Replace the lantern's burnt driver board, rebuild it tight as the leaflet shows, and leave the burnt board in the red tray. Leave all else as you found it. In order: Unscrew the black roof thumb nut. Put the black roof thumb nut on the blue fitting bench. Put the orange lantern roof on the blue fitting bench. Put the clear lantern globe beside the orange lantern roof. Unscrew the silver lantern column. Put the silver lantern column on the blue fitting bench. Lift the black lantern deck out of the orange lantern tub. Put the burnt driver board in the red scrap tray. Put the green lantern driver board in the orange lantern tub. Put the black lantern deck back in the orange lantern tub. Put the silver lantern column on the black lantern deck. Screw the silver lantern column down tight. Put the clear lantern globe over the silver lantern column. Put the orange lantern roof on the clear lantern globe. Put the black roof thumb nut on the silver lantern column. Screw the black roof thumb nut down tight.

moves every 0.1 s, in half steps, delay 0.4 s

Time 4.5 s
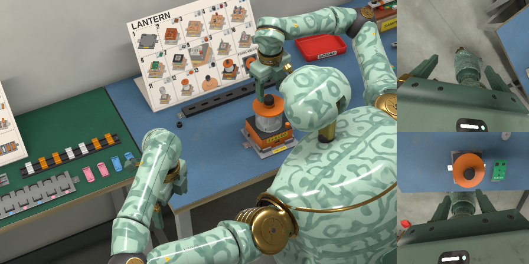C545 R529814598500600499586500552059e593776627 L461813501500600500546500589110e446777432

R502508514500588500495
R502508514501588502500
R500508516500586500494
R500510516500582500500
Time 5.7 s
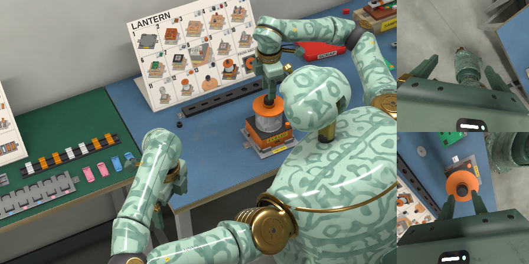C545 R529821608500600500524500403039e594789629 L461813501500600500546500589110e446777432

R502502499
R503516500500504500500
R503530500500510500500
R503536500
R502534499
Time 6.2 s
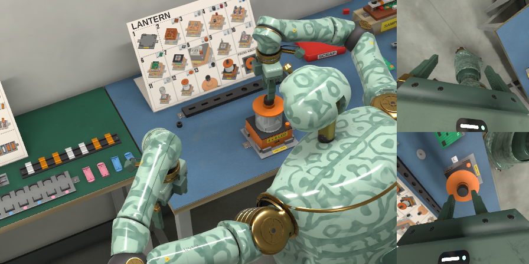C545 R529821608500600500521500402039e594789629 L461813501500600500546500589110e446777432

R500520500
R500506500499500498487
hold
R502498499500500500500
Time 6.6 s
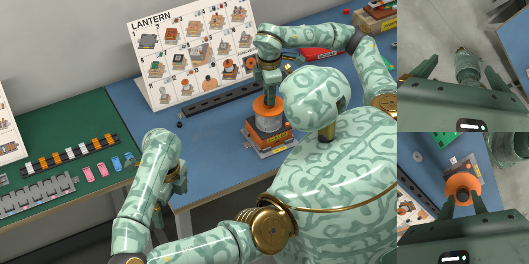C545 R529828608500600500517500401039e595794629 L461813501500600500546500589110e446777432

hold
R502498499500496500500
R502498499500470500497
R502498499500442500497
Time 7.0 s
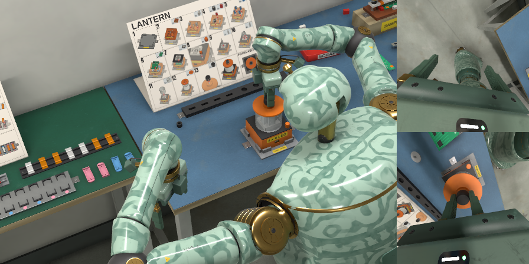C545 R529829608501600499517499401029e595795629 L461813501500600500546500589110e446777432

R502498499500414500497
R502498499500394500500
R502498499500388500500
R502498499500388500500
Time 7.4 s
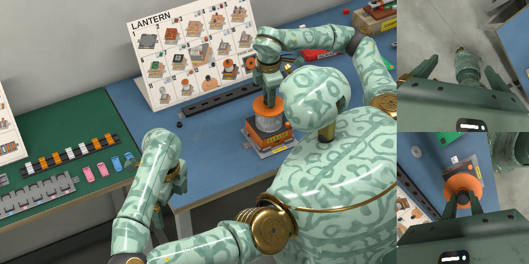C545 R529829608501600500538499407029e596793629 L461813501500600500546500589110e446777432

R502498499499388498500
R502498499499386498500
R502498499498386501500
R502498499498386501500
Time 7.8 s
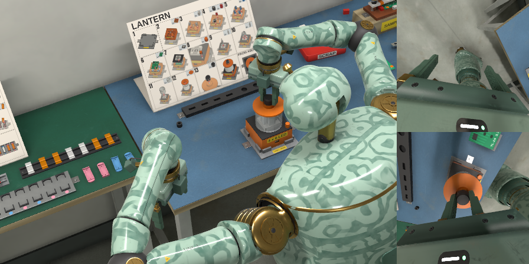C545 R529829608501600500594499465029e597788629 L461813501500600500546500589110e446777432

R502500499500388500500
R502500499500388500500
R502500499500388500500
R502500499500386500500
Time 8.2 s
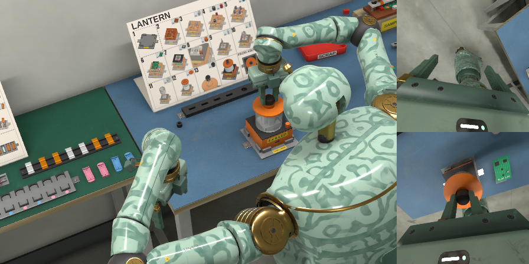C545 R529829608501600500592500540029e598785629 L461813501500600500546500589110e446777432

R502500499497386500500
R502500499497388500500
R502500499500386500500
R502500499500386500500
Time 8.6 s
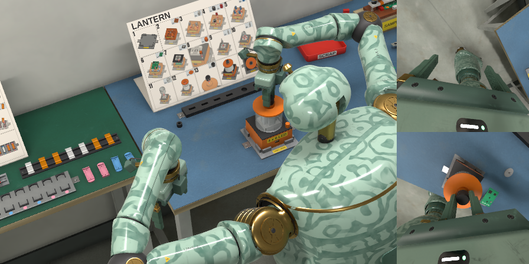C545 R529829608501600500529500596029e598781628 L461813501500600500546500589110e446777432

R502500499498386501500
R502500499498386501500
R502500499500386500500
R502500499500388500500
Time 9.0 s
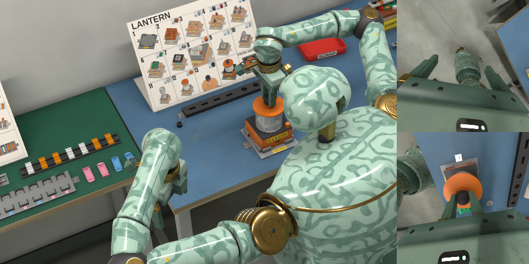C545 R529829608501600500447500585029e599778627 L461813501500600500546500589110e446777432

R502500499497388500500
R502500499499390498500
R502500499500406500500
R502500499500428500500
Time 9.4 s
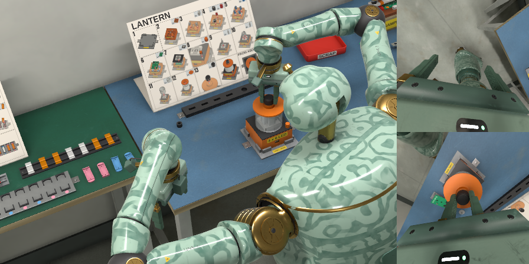C545 R529829608501600500401501514029e599775627 L461813501500600500546500589110e446777432

R502500499500460500500
hold
R500500500500498500500
hold
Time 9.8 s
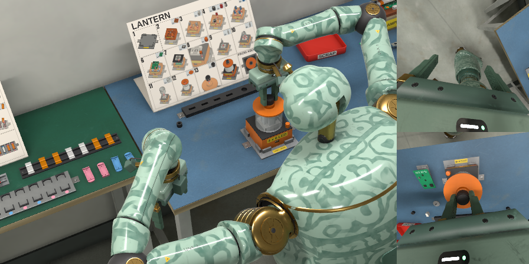C545 R529829608501600500419500442029e600773626 L461813501500600500546500589110e446777432

hold
R502500499500506500511
R502500499500514500500
R500500500500534500500
R500498500500560500500
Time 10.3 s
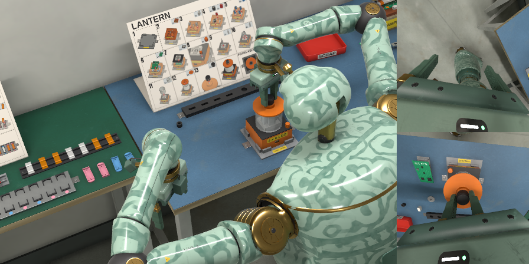C545 R529829608501600500426500433029e599772626 L461813501500600500546500589110e446777432

R502498499500584500500
R502500499500604500500
R500500500502612499500
R500498500502612499500
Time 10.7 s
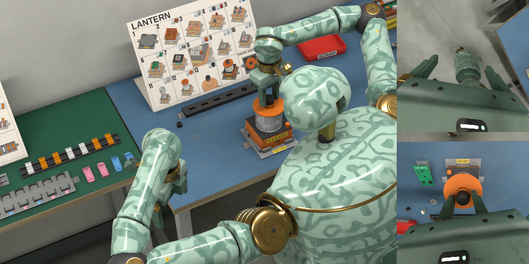C545 R529829608501600499418501443040e599772626 L461813501500600500546500589110e446777432

R500498500501614502500
R502500499501614502500
R502500499500614500500
R500498500500612500500
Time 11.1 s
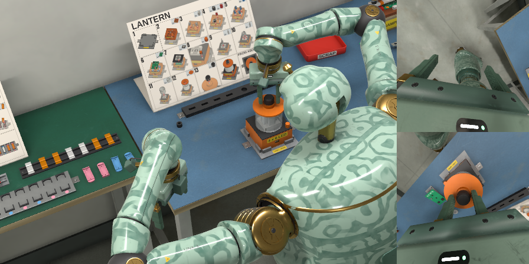C545 R529829608501600499401501513040e599775627 L461813501500600500546500589110e446777432

R500498500502612499500
R502500499502614499500
R502500499500614500500
R500498500500612500500
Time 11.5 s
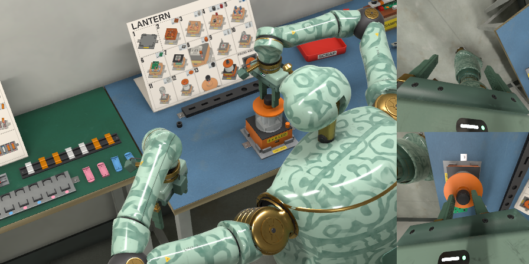C545 R529829608501600499456501590040e599779628 L461813501500600500546500589110e446777432

R500500500502612499500
R502500499502612499500
R502498499500612500500
R502498499500614500500
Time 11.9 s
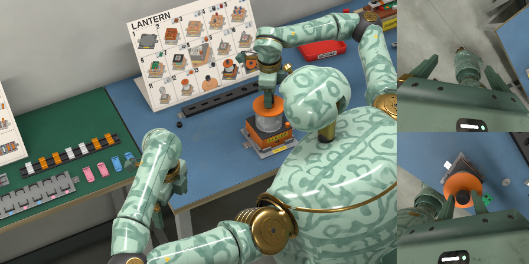C545 R529829608501600499530501595040e599781628 L461813501500600500546500589110e446777432

R500500500502612499500
R500500500502612499500
R502500499502612499500
R502498499500612500500
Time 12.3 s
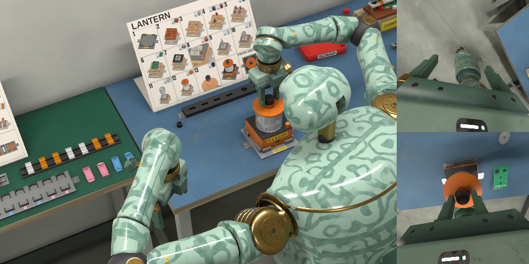C545 R529829608501600499596500529040e598786629 L461813501500600500546500589110e446777432

R500498500501612502500
R500500500502610499500
R500500500500594500500
R500498500500572500486
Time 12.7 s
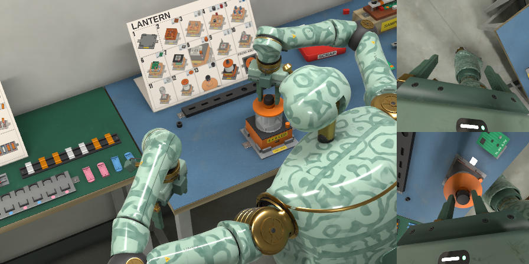C545 R529829608501600499589499455040e597789629 L461813501500600500546500589110e446777432

R502500499500536500500
R502498499500500500500
R502498499500466500500
R502498499500440500500
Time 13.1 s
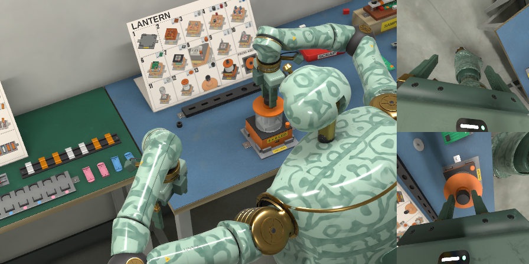C545 R529829608501600499524499403034e595795629 L461813501500600500546500589110e446777432

R502498499500414500500
R502498499500396500500
R502500499500388500500
R502500499500388500500
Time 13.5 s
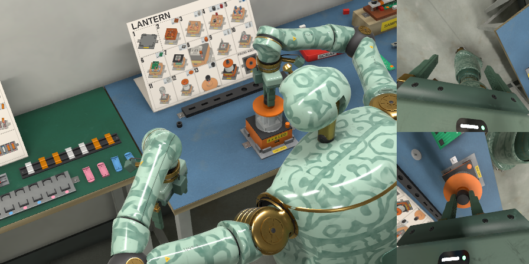C545 R529829608501600499525499403029e595794629 L461813501500600500546500589110e446777432

R502500499499388498500
R502500499499388498500
R502500499500388500500
R502500499500388500500
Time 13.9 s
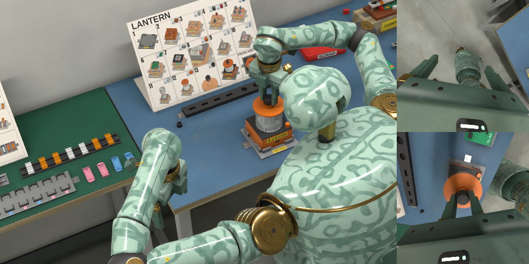C545 R529829608501600500584499447029e597790629 L461813501500600500546500589110e446777432

R502500499500388500500
R502500499500386500500
R502500499497388500500
R502500499497386500500
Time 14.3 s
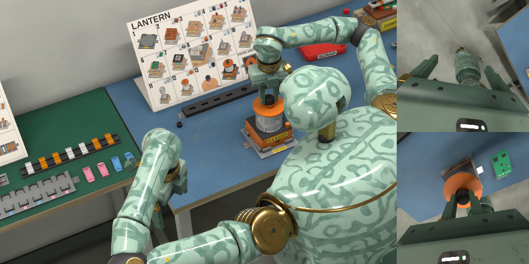C545 R529829608501600500592499539029e598784629 L461813501500600500546500589110e446777432

R502500499500388500500
R502500499498388501500
R502500499498386501500
R502500499498386501500
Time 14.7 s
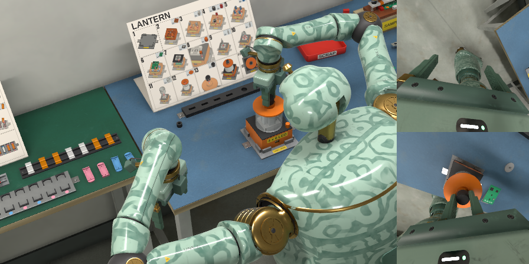C545 R529829608501600499539500592029e598781628 L461813501500600500546500589110e446777432

R502500499500386500500
R502500499500388500500
R502500499497388500500
R502500499497388500500
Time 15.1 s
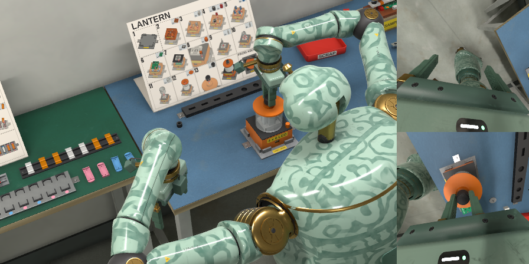C545 R529829608501600500456500590029e599778627 L461813501500600500546500589110e446777432

R502500499500386500500
R502500499500390500500
R500500500500406500500
R500500500500426500500
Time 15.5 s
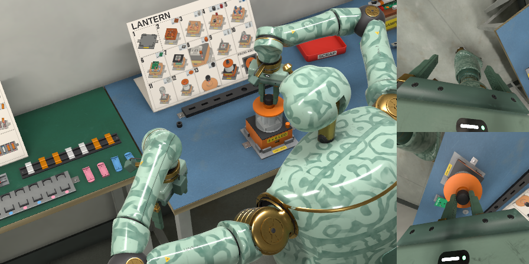C545 R529829608501600499403501525029e599775627 L461813501500600500546500589110e446777432

R500500500498460501500
R500500500500488500500
R502500499500498500500
hold
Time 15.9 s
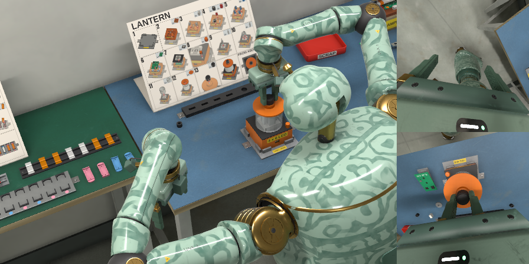C545 R529829608501600500419501442029e599772626 L461813501500600500546500589110e446777432

R500500500500502500511
R500500500500506500500
R502500499500512500500
R502500499500534500500
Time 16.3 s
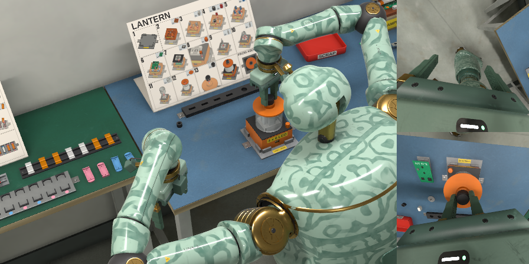C545 R529829608501600500426500433029e600772626 L461813501500600500546500589110e446777432

R500500500500560500500
R500498500500586500500
R500498500500604500500
R502500499500612500500
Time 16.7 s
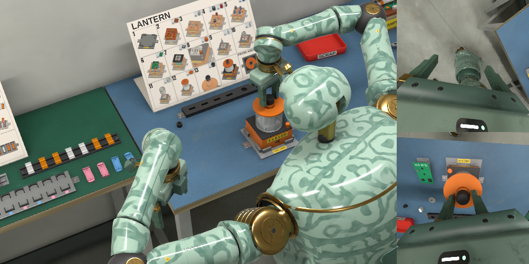C545 R529829608501600499423500436040e599772626 L461813501500600500546500589110e446777432

R502500499502612499500
R502498499502614499500
R500498500501614502500
R500500500500612500500
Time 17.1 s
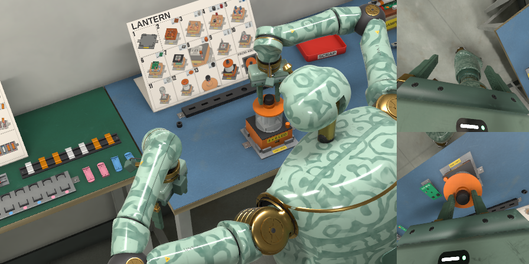C545 R529829608501600499400501492040e599774626 L461813501500600500546500589110e446777432

R500500500500614500500
R502498499502614499500e498506501
R502498499502612499500
R502498499502612499500
